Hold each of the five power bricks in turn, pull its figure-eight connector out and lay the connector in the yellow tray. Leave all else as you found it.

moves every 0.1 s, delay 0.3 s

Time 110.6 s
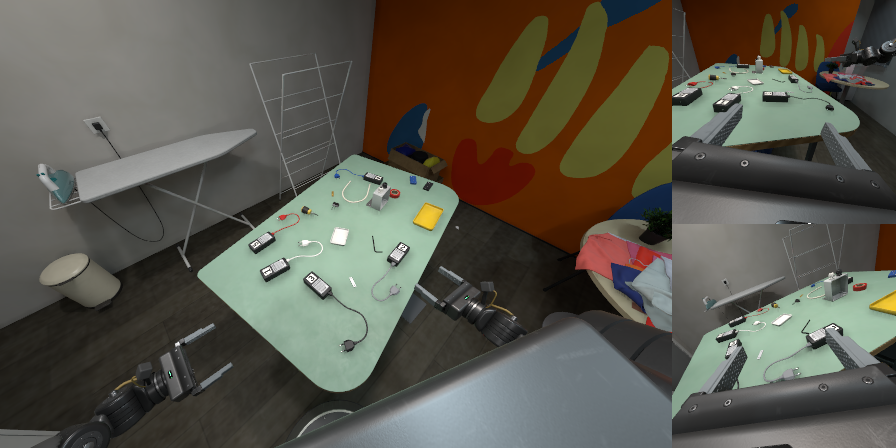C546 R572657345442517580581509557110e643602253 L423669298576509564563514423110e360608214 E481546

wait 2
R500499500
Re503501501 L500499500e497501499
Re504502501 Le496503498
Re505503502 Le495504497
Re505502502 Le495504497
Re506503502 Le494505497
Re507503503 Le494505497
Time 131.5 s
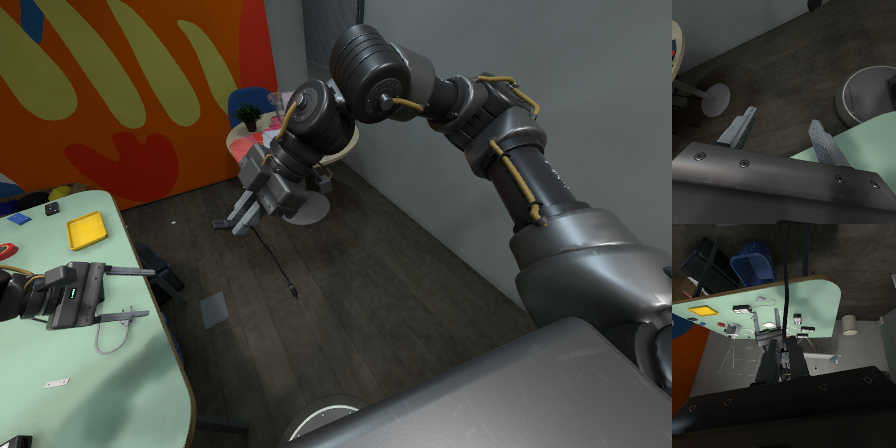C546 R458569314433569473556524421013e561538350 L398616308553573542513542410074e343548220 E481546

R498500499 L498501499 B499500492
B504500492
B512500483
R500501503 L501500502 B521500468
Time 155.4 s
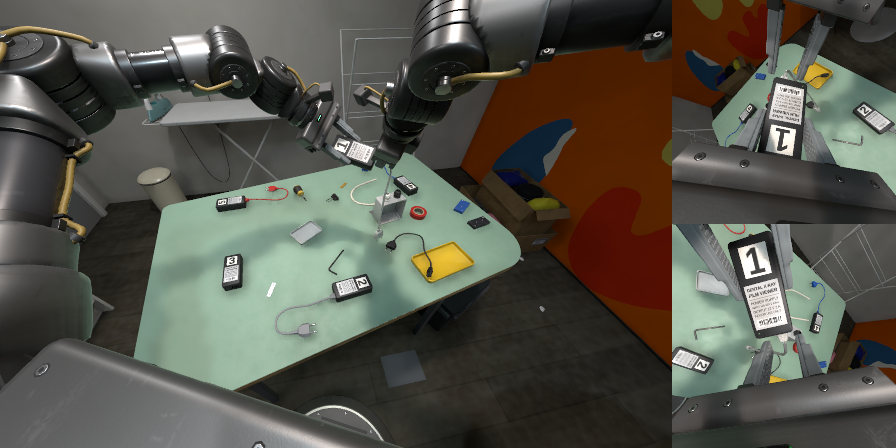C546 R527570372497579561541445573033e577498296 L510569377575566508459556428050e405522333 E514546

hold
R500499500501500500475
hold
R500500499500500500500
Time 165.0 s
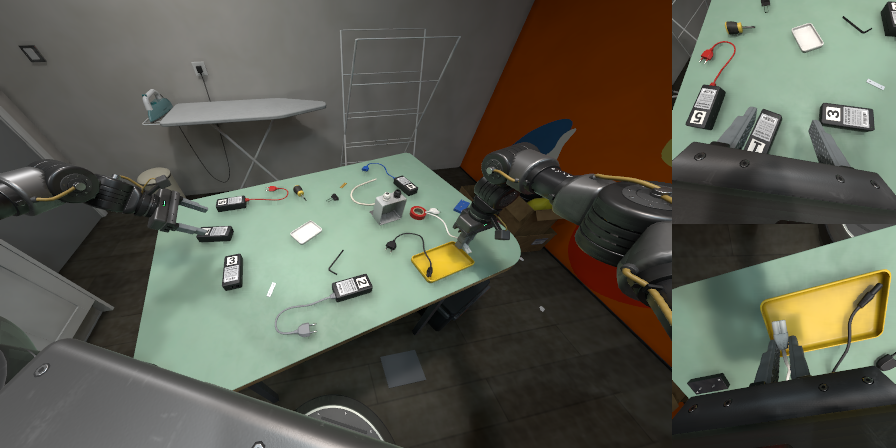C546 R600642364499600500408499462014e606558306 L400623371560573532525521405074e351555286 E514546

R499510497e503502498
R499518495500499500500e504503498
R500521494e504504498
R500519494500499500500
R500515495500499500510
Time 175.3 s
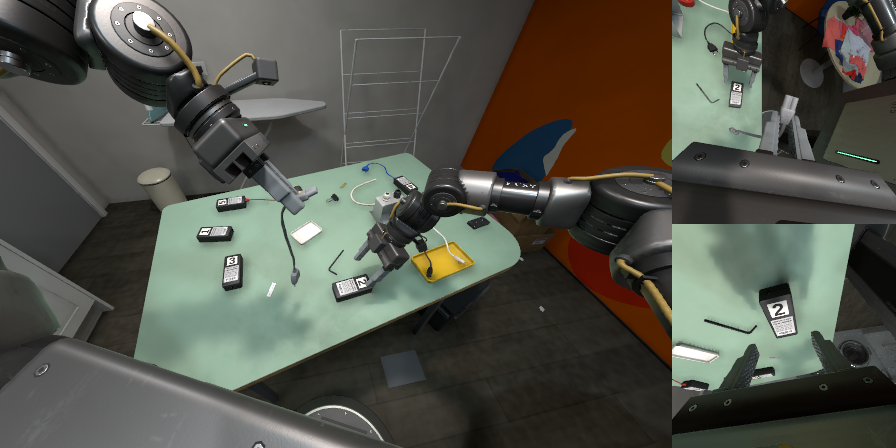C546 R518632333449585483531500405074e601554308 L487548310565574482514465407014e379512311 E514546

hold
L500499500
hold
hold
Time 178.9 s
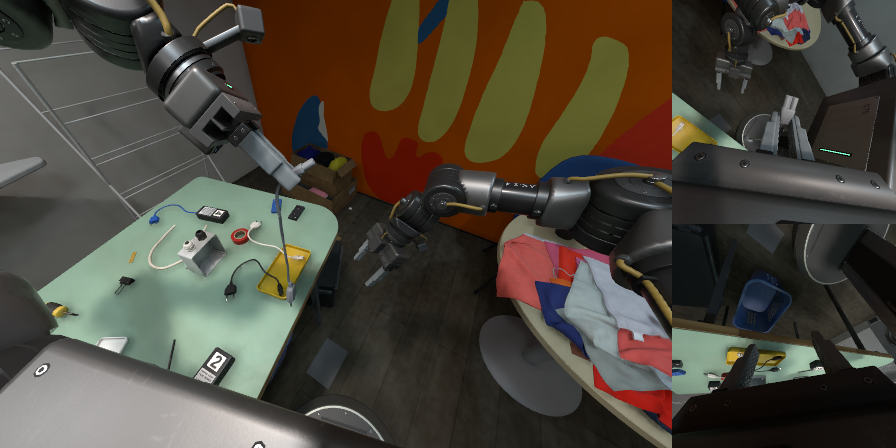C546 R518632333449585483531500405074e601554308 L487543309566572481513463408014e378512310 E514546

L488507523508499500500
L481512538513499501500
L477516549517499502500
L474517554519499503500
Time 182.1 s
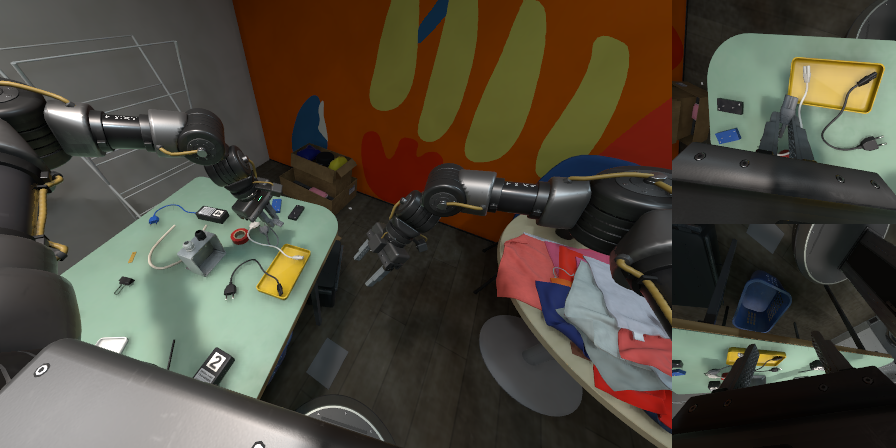C546 R518632333449585483531500405074e601554308 L456627361521598508452517414014e391536330 E514546

L507520482494505502500
L503509492497503501500
L501503497
hold
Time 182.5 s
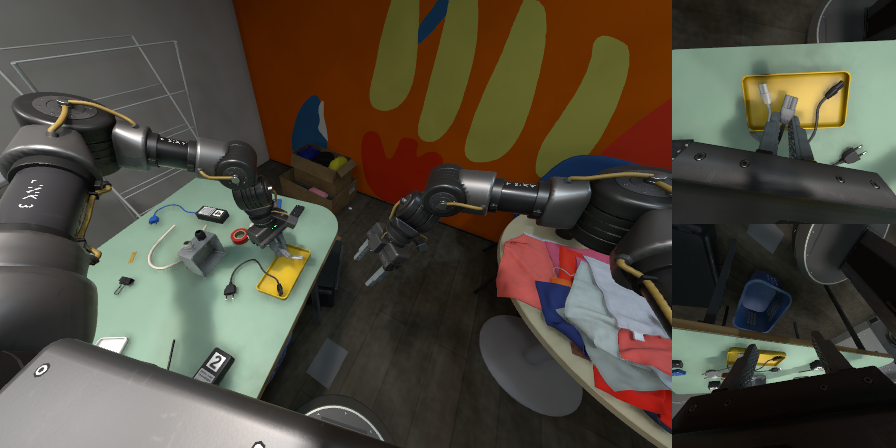C546 R518631333449585483531500405074e601554308 L460640350514599492442502419014e400541336 E514546

hold
hold
hold
L500504499
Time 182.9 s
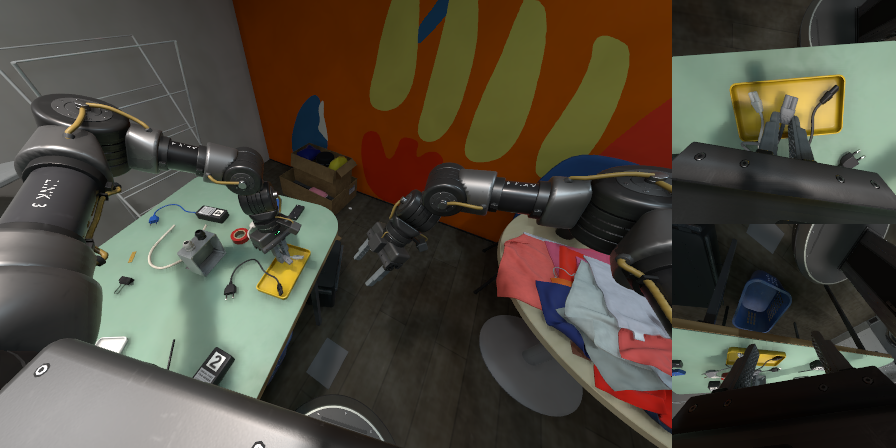C546 R518631333449585483531500405074e601553308 L460641349514599490440500420014e402542337 E514546

L501510497
L501517496
L502521495
L502520495
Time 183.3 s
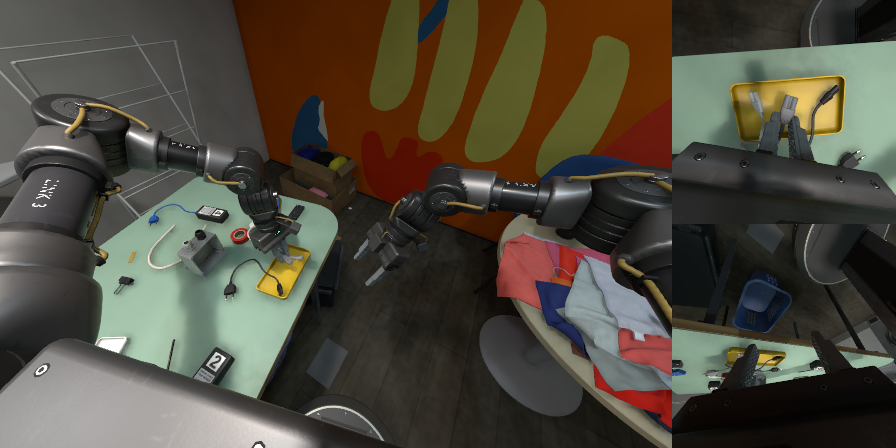C546 R518631333449585483531500405074e601553308 L460642349514599490440500420014e402543337 E514546

L501515496500501500510
L501508498500501500509
hold
hold
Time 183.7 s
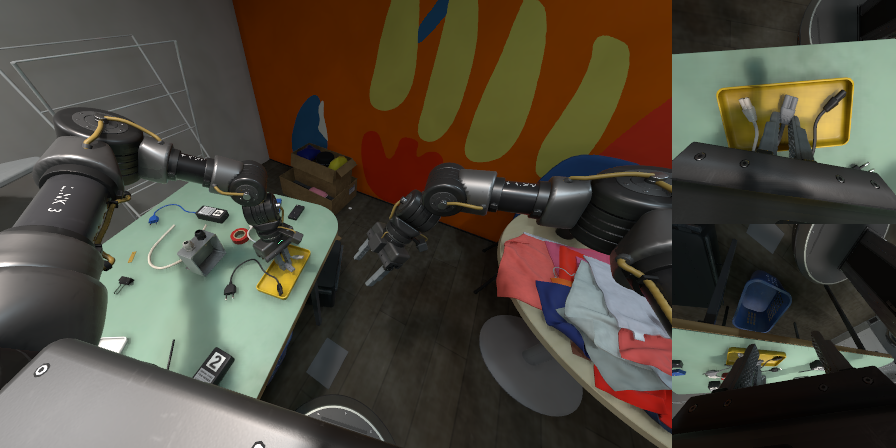C546 R518631333449585483531500405074e601553308 L461650347513599490440500420014e403548338 E514546

hold
hold
hold
hold
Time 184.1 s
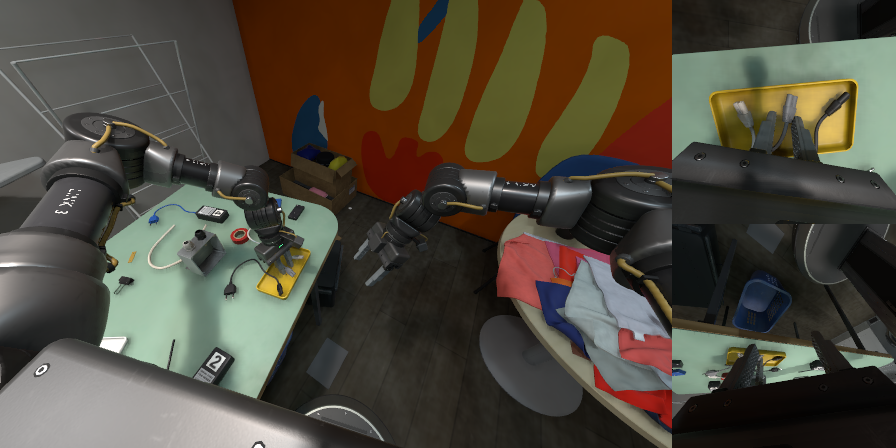C546 R518631333449585483531500405074e601553308 L461652347513599489440500420023e403549338 E514546

hold
hold
hold
L500498500
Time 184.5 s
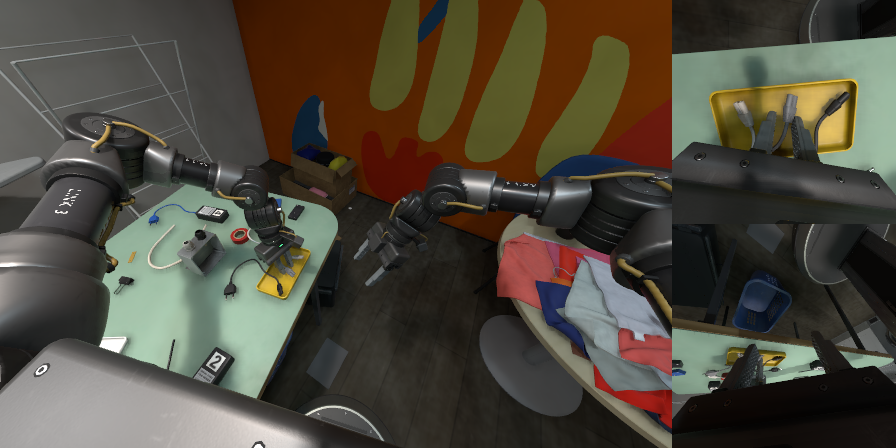C546 R518631333449585483531500405074e601553308 L461652347513599489440500420023e403549338 E514546

L500492500
L499483500500499500500
L496470503500496500500
L491462508501492500500
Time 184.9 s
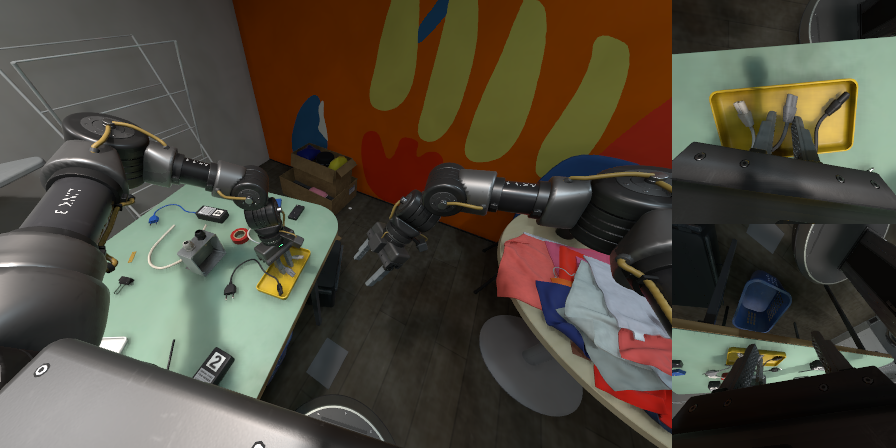C546 R518631333449585483531500405074e601553308 L461651347513599489440500420023e403548338 E514546

L478472520505490501500e479480488
L465489531510489501500e475490486
L457498540513489501500
L455501542514489500540
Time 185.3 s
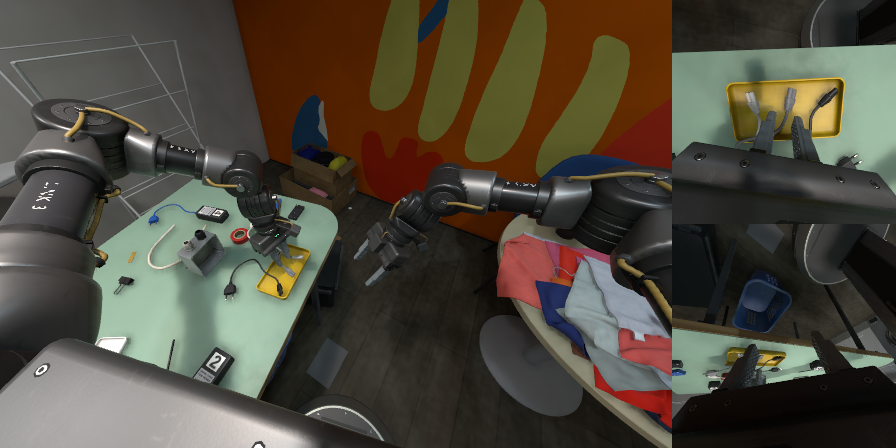C546 R518631333449585483531500405074e601554308 L457638351514599494447502415023e397540335 E514546

L454501542515490500540
L454500542515491501540
L456499539513492505540
L457500536509493509531
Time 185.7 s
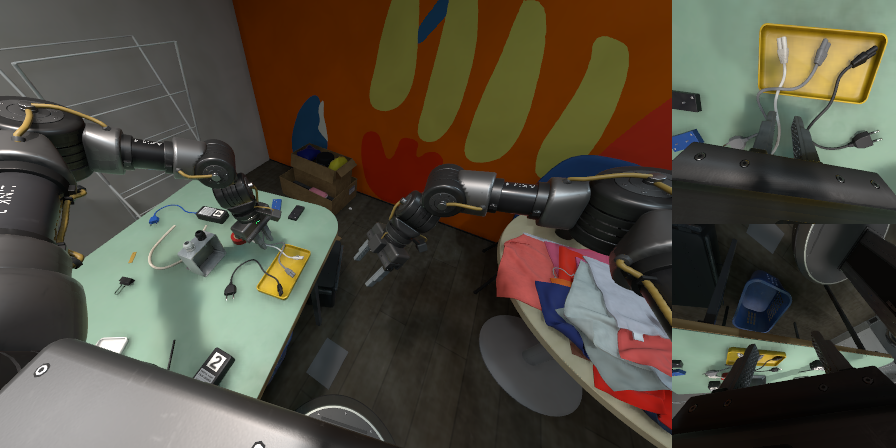C546 R518632333449585483531500405074e601554308 L441638365513598512460516410023e384542327 E514546

L459500533504494514500e508507507
L460501531500494518500
L461501530497494520500
L461500529496494520500
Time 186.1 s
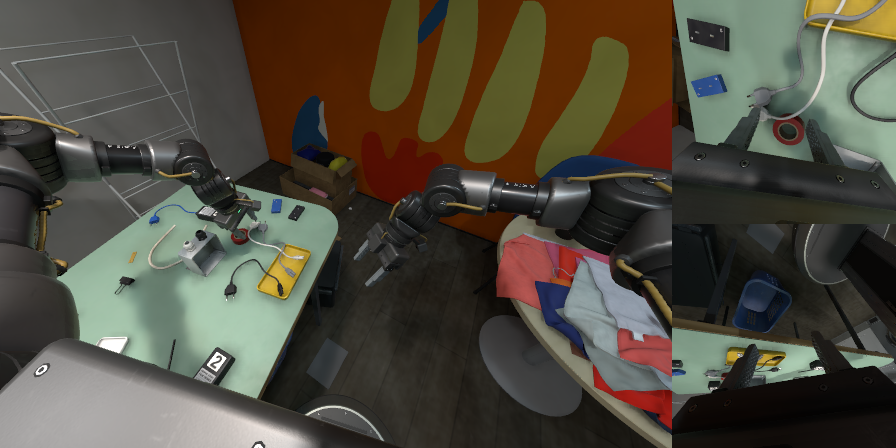C546 R518632333449585484531500405074e601554308 L420638383499596528468526409074e381544325 E514546

L460499529496494520500
L459499529496494519500
L461499528495495518500
L467499524496495516500
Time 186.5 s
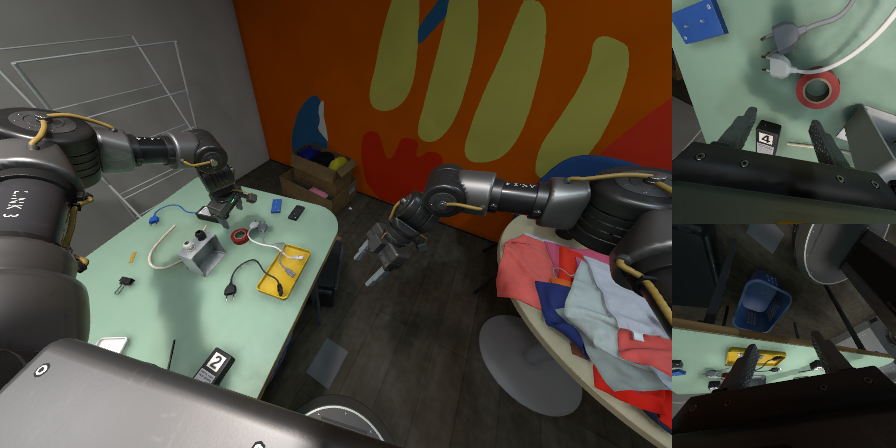C546 R518632333449585484531500405074e601554308 L405638393475594523470515406074e395545334 E514546

L478499517497497512500
L489499509499498507500
L496499504
L499499501500500501500
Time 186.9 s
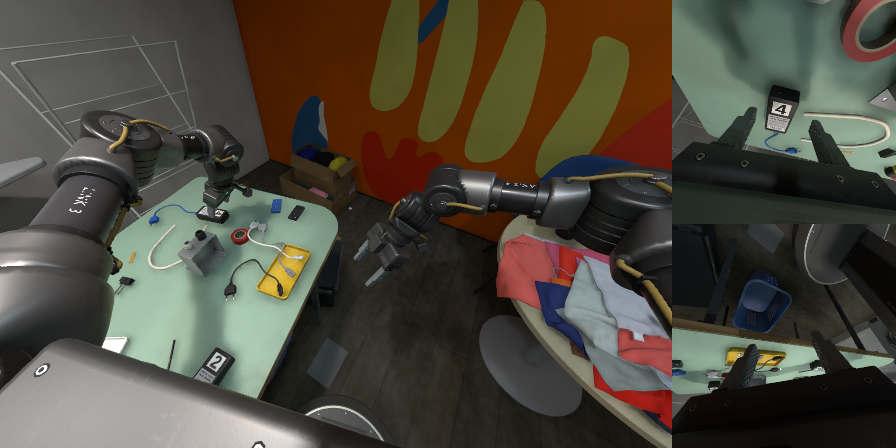C546 R518632333449585483531500405074e601554308 L388638404451586513476501403074e413552341 E514546

hold
hold
hold
hold
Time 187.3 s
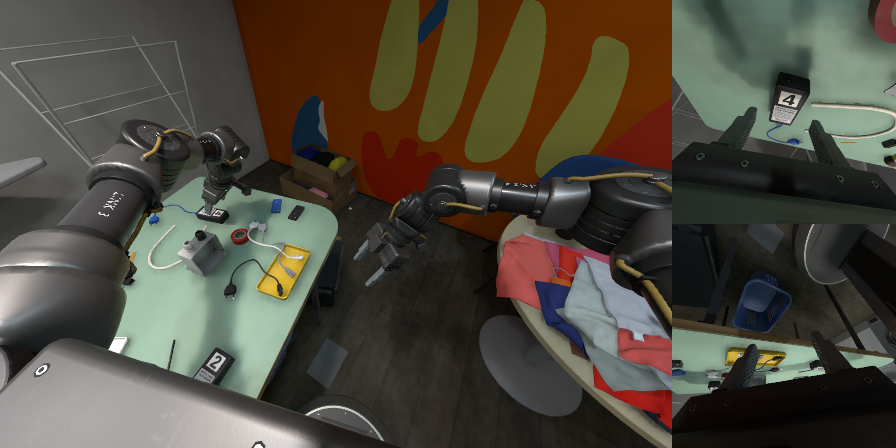C546 R518632333449585484531500405074e601554308 L387638405449585512476500403074e416554342 E514546

L499506499
L497513500
L495520500
L495522501
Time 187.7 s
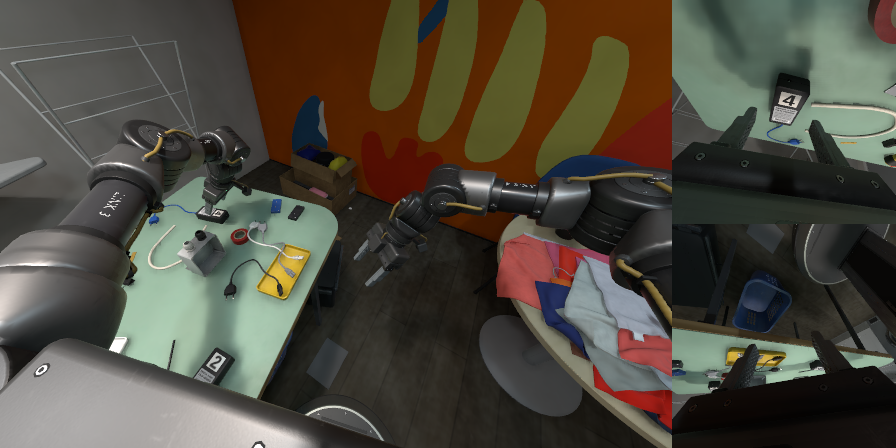C546 R518632333449585483531500405074e601554308 L387638405449585512476500403074e416554342 E514546

L495521501
L495518501
L497512501
L498508500
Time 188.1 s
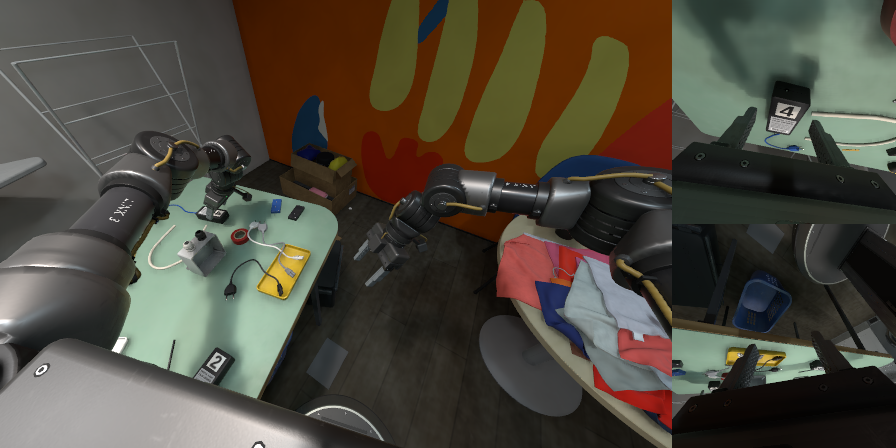C546 R518632333449585483531500405074e601554308 L386646406449585512476500403074e418562342 E514546

hold
hold
hold
L500500500500500500460
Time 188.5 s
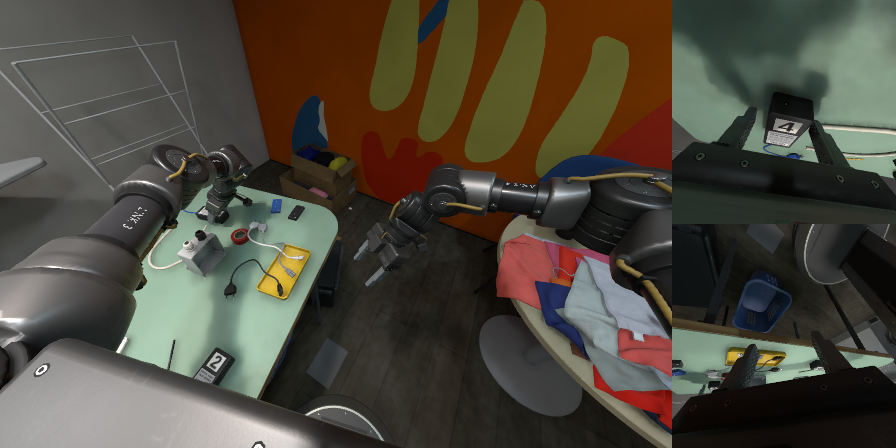C546 R518632333449585483531500405074e601554308 L384651406449585512476500403074e419566342 E514546

L500500500500500500460
L500500500500501500460
L500499500500500500460
L500499500500500500460
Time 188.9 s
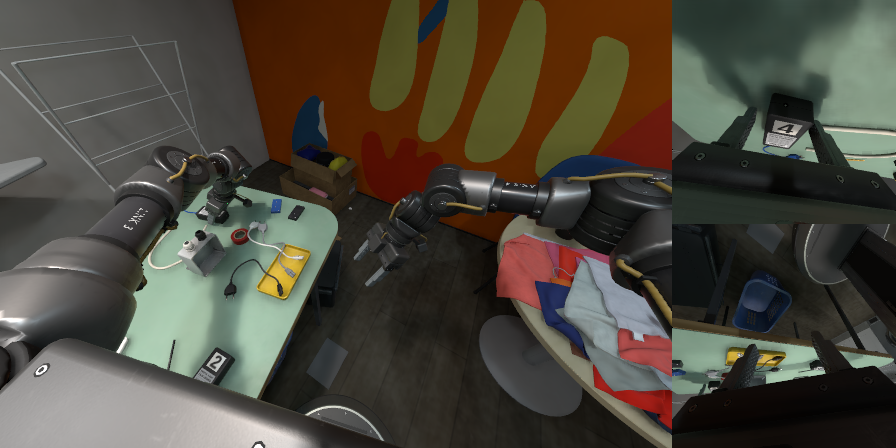C546 R518632333449585483531500405074e601554308 L384651406449585512476500403061e419566342 E514546

L500499500500500500490
L500499500501500500490
L500499500501500500490
hold
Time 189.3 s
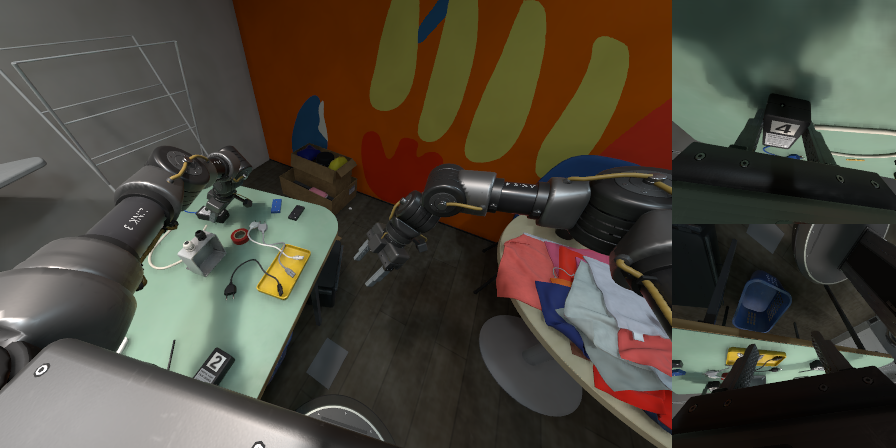C546 R518632333449585483531500405074e601554308 L384651406449585512476500403050e419566342 E514546

hold
hold
hold
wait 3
L501499499
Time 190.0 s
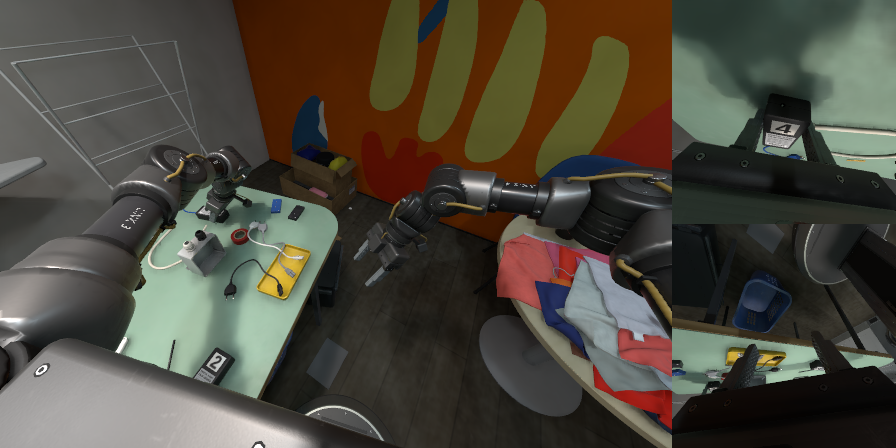C546 R518632333449585483531500405074e601554308 L384651406449585513476500403050e419565342 E514546

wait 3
R498494501503499502500 L500491500
R495488502507498505500 L500483500
R493481503512497507500 L498470501503498499500
R492477504515496509500 L495460502507496498500
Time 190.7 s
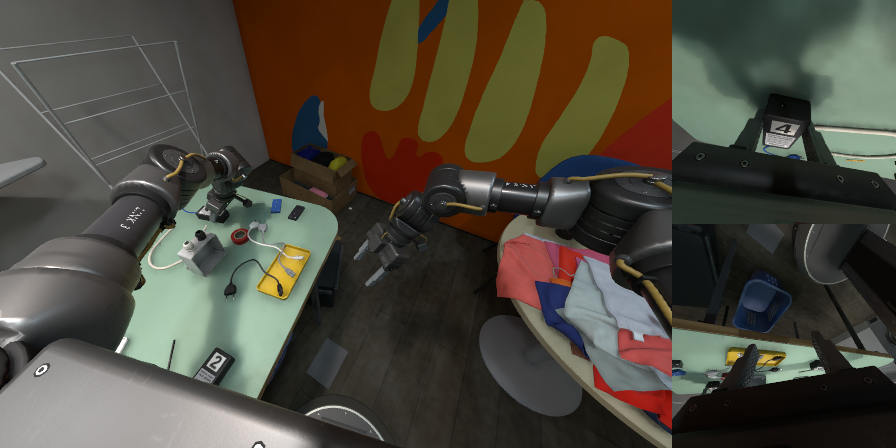C546 R518632333449585484531500405074e602554308 L384651406449585513476500403050e418564342 E514546

R490473505517496510500 L491452504512493496500
R489473505518496509500 L489451505515492495500
R489472505519496508500 L487449506517491494500
R490472506518496507500 L488449507517491493500
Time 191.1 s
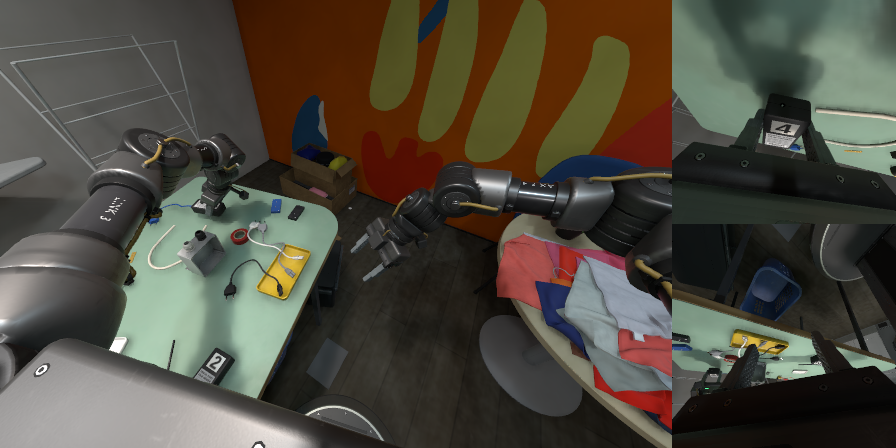C546 R514623335441580496534520408074e608553305 L383638407450585517480507402050e408551340 E514546

R491473505518496506500 L488449507516491492500
R492473505518496504500e505489496 L488449507516491492500
R491471505518494501500 L488450506516491492500
R490470505518493499500 L488449506516492491500
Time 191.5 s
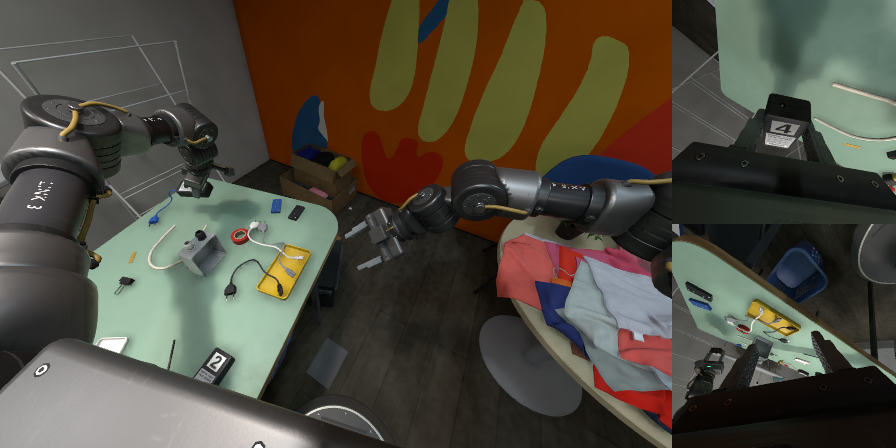C546 R510612337432572512536547420074e614551302 L378617409455584531494532405050e393538332 E514546

R490472504517492498500 L488450506515492490500
R490471504517492498500 L488449507515492490500
R491470504516491500500 L489448507515492489500
R491471503514489503500 L489448507514492489500
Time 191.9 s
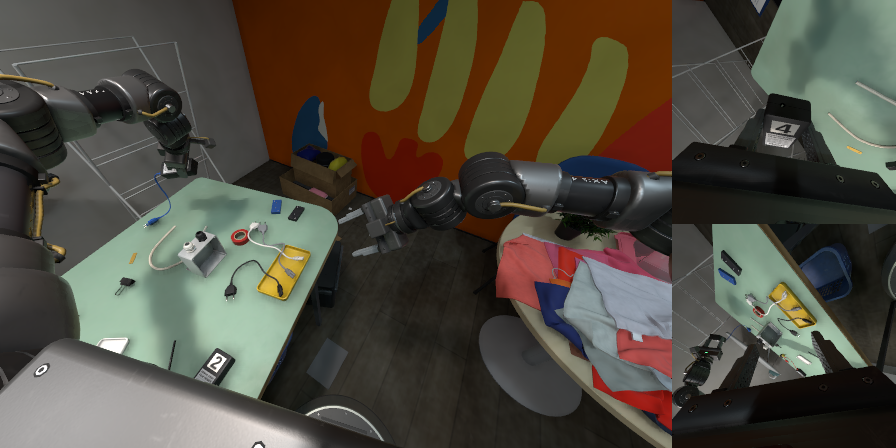C546 R506599340429566525543568441074e613545302 L372595412462580546513554417050e383530323 E514546

R490471502513488506500 L488448506514492488500
R490473502513488508500 L489449506514493488500
R491473502513489509500 L488448506514493487500
R491473502514490510460e508509496 L489448506513493487500
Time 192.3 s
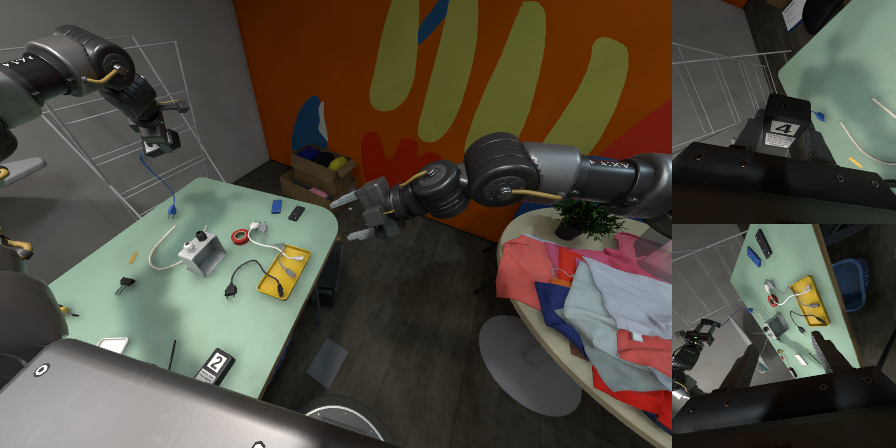C546 R501587341423558527548580464074e613542301 L367573415469575558532566432050e377526316 E514546

R491474502514491511460e506510497 L492451504511494487500e501487492
R492474502515492511460 L498456503509496486500e503486494
R492474502516494511469 L504461501506498486500e506485496
R493476502517496511500 L510469497503499486500
